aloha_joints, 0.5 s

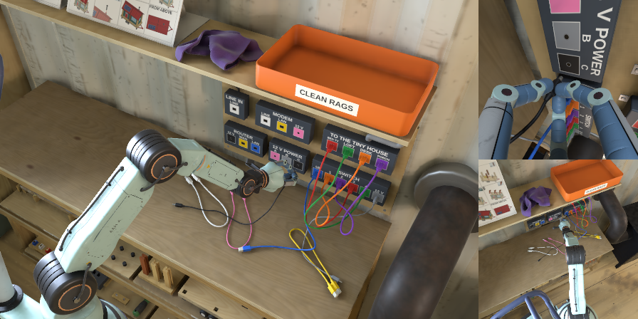R joints 21 38 96 -12 -24 41, 689 -261 150, 85 -27 -46, 23 -59 77, 5, tips 0 -16 146, 4 2 144, -10 7 145. Torso joints 283. Base. Camera -348 -690 1298, 61 37 -70, 51 -86 0
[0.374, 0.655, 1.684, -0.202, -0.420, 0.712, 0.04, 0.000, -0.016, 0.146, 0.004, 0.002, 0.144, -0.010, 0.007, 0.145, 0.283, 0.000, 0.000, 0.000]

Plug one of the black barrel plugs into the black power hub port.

[0.363, 0.697, 1.599, -0.258, -0.393, 0.765, 0.00, 0.000, -0.012, 0.145, 0.003, 0.002, 0.143, -0.007, 0.003, 0.144, 0.283, 0.000, 0.000, 0.000]
